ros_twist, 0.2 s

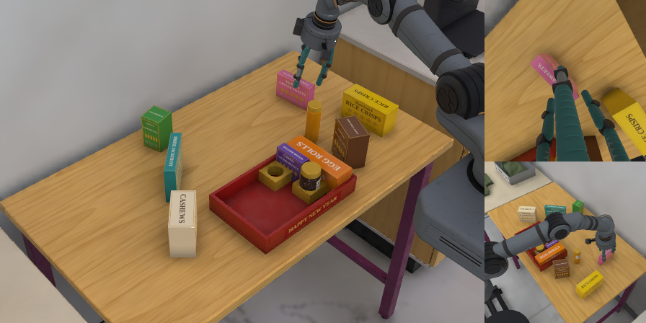R 756 -176 96, 21 2 -98, 10 -99 0, 68. Base. Camera -321 1092 1216, 54 -52 -66, -68 -73 2

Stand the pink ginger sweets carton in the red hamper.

twist: {linear: {x: 0.015, y: -0.001, z: -0.083}, angular: {x: 0.00, y: 0.00, z: 0.00}}
gripper: {position: 0.062}
cmd_vel: {linear: {x: 0.000, y: 0.000}, angular: {z: 0.00}}
